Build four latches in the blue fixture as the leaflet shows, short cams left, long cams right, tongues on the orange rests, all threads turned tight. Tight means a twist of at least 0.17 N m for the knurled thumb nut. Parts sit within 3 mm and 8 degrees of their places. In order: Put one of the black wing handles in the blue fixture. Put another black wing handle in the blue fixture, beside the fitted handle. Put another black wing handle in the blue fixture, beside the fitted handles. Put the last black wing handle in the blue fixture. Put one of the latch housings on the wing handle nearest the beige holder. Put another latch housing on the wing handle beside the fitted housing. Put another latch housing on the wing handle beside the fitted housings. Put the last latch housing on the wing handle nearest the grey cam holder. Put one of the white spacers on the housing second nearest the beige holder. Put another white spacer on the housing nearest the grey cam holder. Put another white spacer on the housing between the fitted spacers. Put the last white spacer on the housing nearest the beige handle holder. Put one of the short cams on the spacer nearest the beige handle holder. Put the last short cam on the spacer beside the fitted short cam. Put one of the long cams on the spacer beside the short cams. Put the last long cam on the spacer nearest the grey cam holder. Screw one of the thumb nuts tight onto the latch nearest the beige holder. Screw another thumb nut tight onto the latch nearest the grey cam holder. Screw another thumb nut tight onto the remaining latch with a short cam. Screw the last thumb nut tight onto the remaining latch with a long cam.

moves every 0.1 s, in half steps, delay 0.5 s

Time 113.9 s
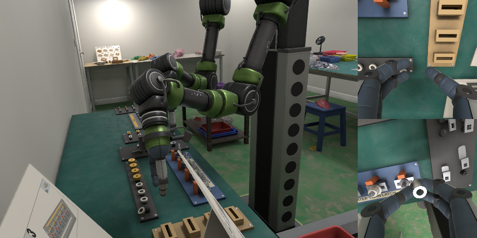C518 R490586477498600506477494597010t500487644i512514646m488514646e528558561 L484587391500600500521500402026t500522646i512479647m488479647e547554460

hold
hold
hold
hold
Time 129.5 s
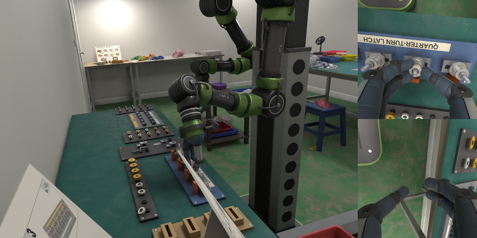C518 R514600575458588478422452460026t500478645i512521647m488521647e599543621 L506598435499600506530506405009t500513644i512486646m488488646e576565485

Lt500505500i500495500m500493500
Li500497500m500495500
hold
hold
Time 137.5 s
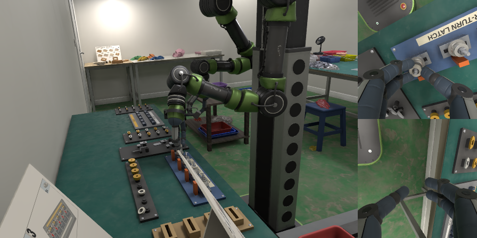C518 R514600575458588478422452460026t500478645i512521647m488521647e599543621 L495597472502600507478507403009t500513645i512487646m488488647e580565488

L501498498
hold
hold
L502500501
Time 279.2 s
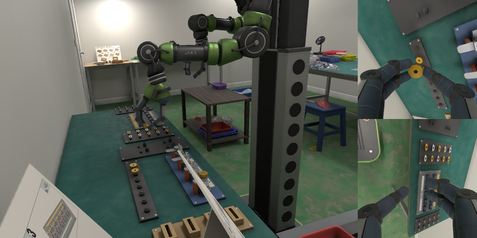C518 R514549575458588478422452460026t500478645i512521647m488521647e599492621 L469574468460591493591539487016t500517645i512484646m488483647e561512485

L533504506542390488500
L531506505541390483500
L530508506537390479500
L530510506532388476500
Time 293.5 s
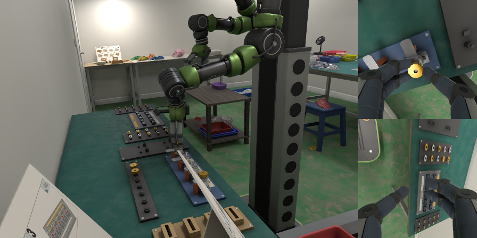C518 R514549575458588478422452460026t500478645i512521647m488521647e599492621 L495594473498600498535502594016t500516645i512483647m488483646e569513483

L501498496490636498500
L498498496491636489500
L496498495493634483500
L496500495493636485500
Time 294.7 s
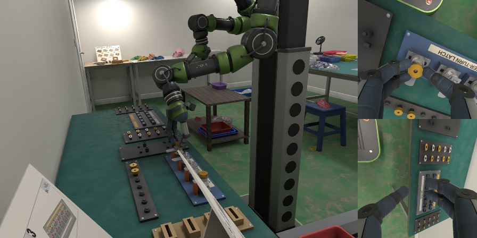C518 R514549575458588478422452460026t500478645i512521647m488521647e599492621 L495594472499600503550503413016t500516645i512483647m488483646e568513487

L499500502499628504500
L499500502499618504500
L499500502502608504500
L497498500499580504500
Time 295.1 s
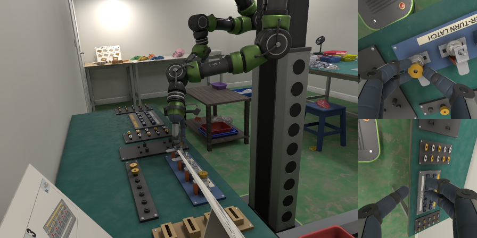C518 R514549575458588478422452460026t500478645i512521647m488521647e599492621 L495594472502600503473503404016t500516645i512483647m488483646e580514488

L498498499499548504500
hold
hold
hold
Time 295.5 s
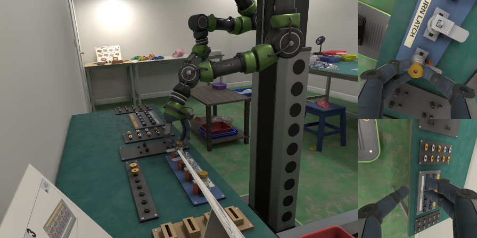C518 R514549575458588478422452460026t500478645i512521647m488521647e599492621 L495594472503600501416503446016t500516645i512483647m488483646e590514488

hold
hold
Lt500493498i500508497
L500500500500498500500t500497499i500504499m500503499
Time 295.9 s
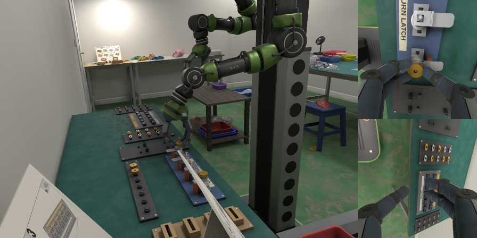C518 R514549575458588478422452460026t500478645i512521647m488521647e599492621 L494594472502600500404502472016t500516645i512483647m488483646e592514489

L500500500500492500500t500500499i500499500m500499500
L501498498501464498500t500501500i500498500m500498500
L501498498501432498500t500502500i500497500m500497500
L501498498500400500500t500504500i500496500m500496500
L501498498499380502500m500497500
L501498498499366502500m500499500
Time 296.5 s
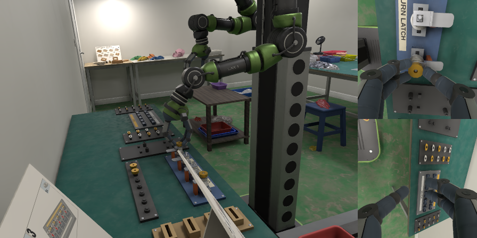C518 R514549575458588478422452460026t500478645i512521647m488521647e599492621 L494594472502600500404502472016t500516645i512483647m488483646e592514489

L500498497499360502500
L501498498497358500500t500501500
L501498498498356499500
L502498501498356499500m500499500
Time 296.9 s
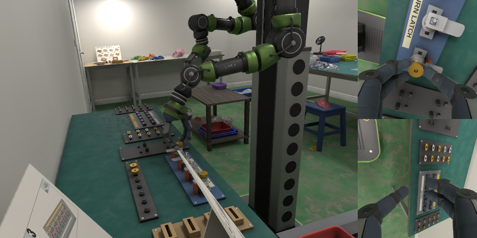C518 R514549575458588478422452460026t500478645i512521647m488521647e599492621 L495594472503600502418503443022t500519645i512480647m488480646e590514488

L503498502500356497500i500501499
L503500502501358498500
L503500502502358501500
L505500503504358508500
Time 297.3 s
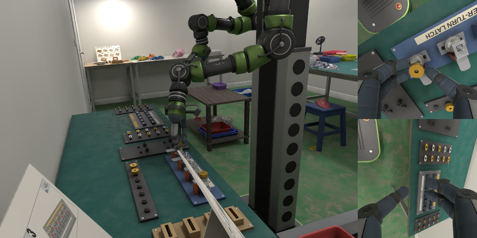C518 R514549575458588478422452460026t500478645i512521647m488521647e599492621 L495594472500600503483503402026t500522645i512478647m488479646e581514488

L507498505507358515500
L505498503507358515500
L505498503510356510500
L502498501511356498500
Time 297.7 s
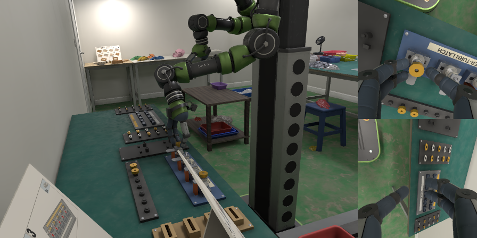C518 R514549575458588478422452460026t500478645i512521647m488521647e599492621 L495594472497600501562502421027t500522645i512479646m488478647e568513487

L499498502512358486500
L497498500511358484500
L496500502508358489500
L499500502505358493500
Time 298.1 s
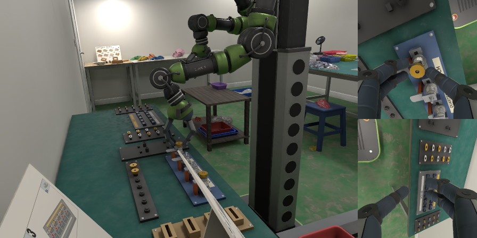C518 R514549575458588478422452460026t500478645i512521647m488521647e599492621 L495594473489599498599511504027t500522645i512479646m488478647e566513485

L500498503504358498500
L502498501502356501500
L502498501500356503500
L500498500499356502500
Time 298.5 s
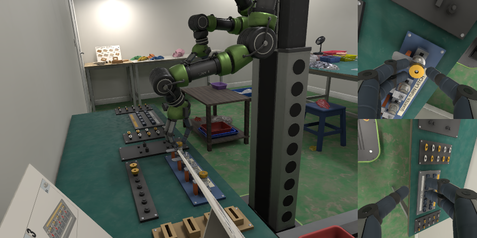C518 R514549575458588478422452460026t500478645i512521647m488521647e599492621 L495594473495600497571505570027t500522645i512479646m488478647e565513483

L498498499499358502500
L500500497499362502500
L500500497499368502500
L500500497498378503500
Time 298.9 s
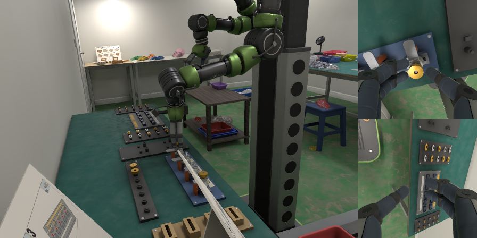C518 R514549574458588478422452460026t500478645i512521647m488521647e599492621 L494594473501600498496502600027t500522645i512479646m488478647e573514484

L498498499498388503500
L498498499497414505500
L497498500498448503500
hold
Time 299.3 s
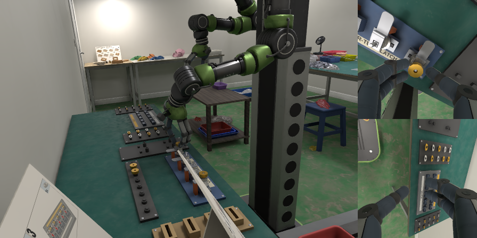C518 R514549575458588478422452460026t500478645i512521647m488521647e599492621 L494594473503600499423503564027t500522645i512479646m488478647e585514488

hold
hold
hold
Lt500496500i500503500m500504500
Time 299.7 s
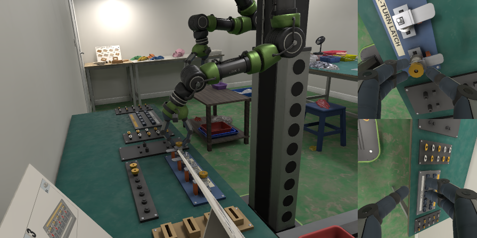C518 R514549575458588478422452460026t500478645i512521647m488521647e599492621 L494594472503600501400503502027t500522645i512479646m488478647e591514490

Li500504500m500505500
Lt500496500
Lt500496500i500499500m500505500
Lt500496500m500505500
Lt500499500i500501500m500501500
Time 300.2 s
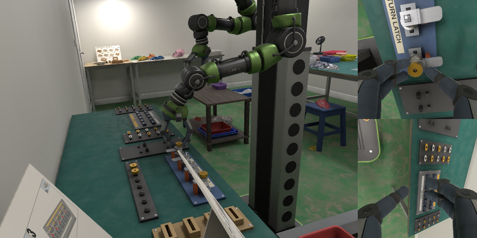C518 R514549575458588478422452460026t500478645i512521647m488521647e599492621 L494594472502600500400502493027t500522645i512479646m488478647e592514490

Lt500497498i500504499m500504498
Lt500495498i500506499m500505498
L501500498500504500500t500496498i500504499m500504498
L503498500500530500500t500496498m500504498
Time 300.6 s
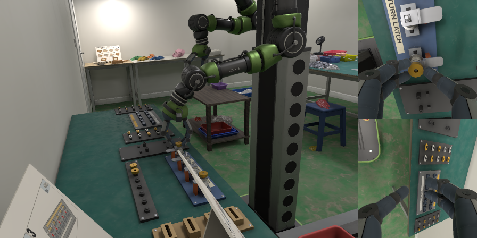C518 R514549575458588478422452460026t500478645i512521647m488521647e599492621 L494594472502600500400502493019t500518645i512481646m488482647e592514490

L503498500500560500500
L502498501500592500500t500495499i500504499m500504499
L500500503502610501500t500495499
L500500503502622501500m500504499
L500498503502630501500t500494498i500505498m500505498
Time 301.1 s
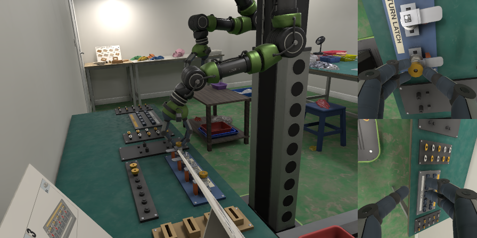C518 R514549575458588478422452460026t500478645i512521647m488521647e599492621 L494594472502600500400502493017t500517645i512482646m488483647e592514490

L499498502502634501500i500506498m500506498
L499498502502634501500t500493497
L502498501502634501500
L503498500501634498500t500493498
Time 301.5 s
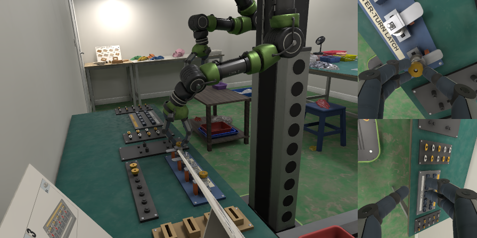C518 R514549575458588478422452460026t500478645i512521647m488521647e599492621 L495594473503600499411503545017t500517645i512482646m488484646e588514489

L503498500501636498500
L503498500500636497500
L506498499496634502500
L506500499493634510500
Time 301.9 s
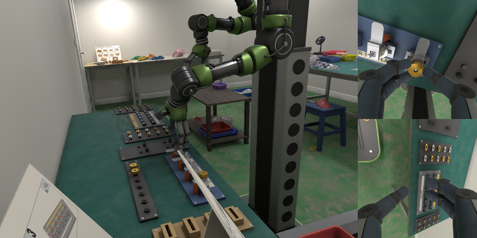C518 R514549575458588478422452460026t500478645i512521647m488521647e599492621 L495594473500600498458502591016t500516645i512482646m488484646e580514487

L507500497491634513500
L506500499488634511500
L504500498487636505500
L501498496488636496500
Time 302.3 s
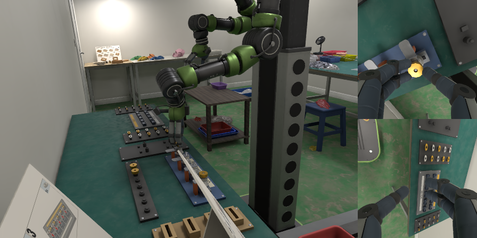C518 R514549574458588478422452460026t500478645i512521647m488521647e599492621 L495594473498600498535502594016t500516645i512482646m488484646e568513483

L499498494491636489500
L496498495493634483500
L495498497494634484500
L498498496495634489500
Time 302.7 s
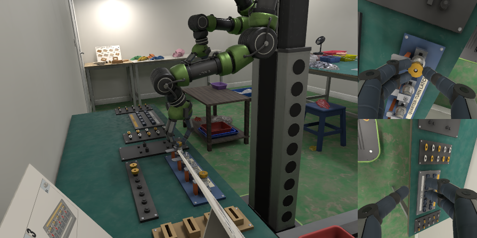C518 R514549575458588478422452460026t500478645i512521647m488521647e599492621 L495594473490599499590510542016t500516645i512482646m488484646e566513484

L500500497498636496500
L501500498497636500500
L501498498499636502500
L501498498499634502500
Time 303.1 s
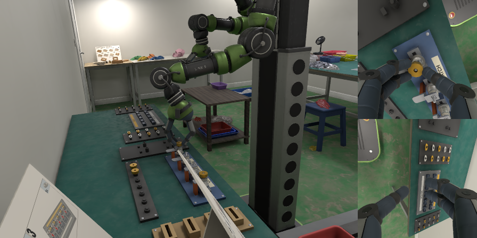C518 R514549575458588478422452460026t500478645i512521647m488521647e599492621 L495594472493600501593507464016t500516645i512482646m488484646e565513486

L500500500499634502500
L499500502499634502500
L499500502500632503500
L499498502500628503500
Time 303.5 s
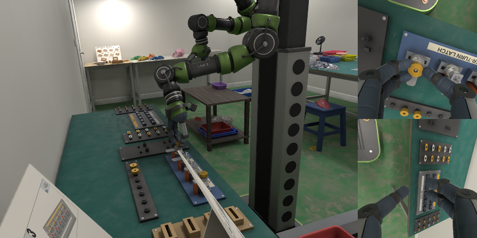C518 R514549575458588478422452460026t500478645i512521647m488521647e599492621 L495594472500600503540503409016t500516645i512482646m488484646e571514488

L500500500500618503500
L500500500500608503500
L498498499501580506500
L500498500501546506500
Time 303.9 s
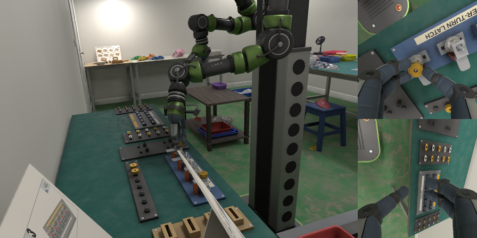C518 R514549575458588478422452460026t500478645i512521647m488521647e599492621 L494594472502600502464503407016t500516645i512482646m488484646e583514488

L500498500
hold
hold
hold
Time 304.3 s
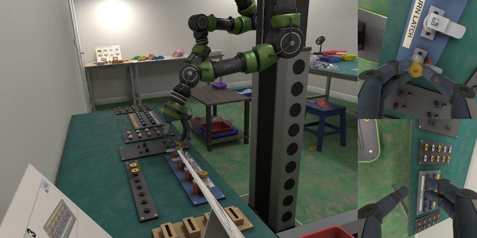C518 R514549575458588478422452460026t500478645i512521647m488521647e599492621 L494594472503600501412503453016t500516645i512482646m488484646e591514489

Lt500495498i500504499m500504499
L500500500500492500500t500499500i500501500m500501500
L502500501501464498500t500501500i500499500m500499500
L503498500501432498500t500502500i500498500m500498500
